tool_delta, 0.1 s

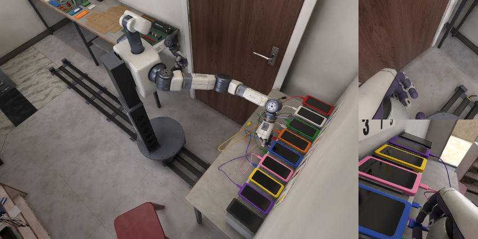R 374 1183 569, 22 94 -27, -71 -4 -70, 1, tips 17 35 107, 18 56 109, 7 45 63, -10 43 56, -22 42 51. L -114 1263 1286, -14 74 -66, -81 -46 -35, 14, tips 17 -26 106, 17 -67 108, 7 -43 74, -10 -40 66, -21 -39 60. Base. Camera 2104, -9 84 54, 99 10 0

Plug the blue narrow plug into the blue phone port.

R506500503501498499499t506529477i508470473m500500500r499501500l500500500 L501500500500500500501t500501501i500500500m500500500r500500500l501500499 B500500500
